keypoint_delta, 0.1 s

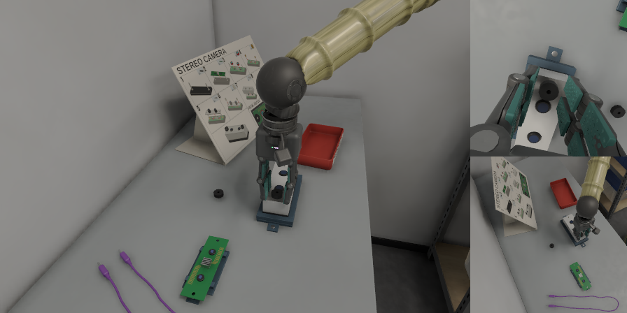R 69 415 517, 0 100 0, -95 -1 32, 35. Camera 498, -3 54 84, 100 5 0

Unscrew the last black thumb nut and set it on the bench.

R500500500487501479513501522
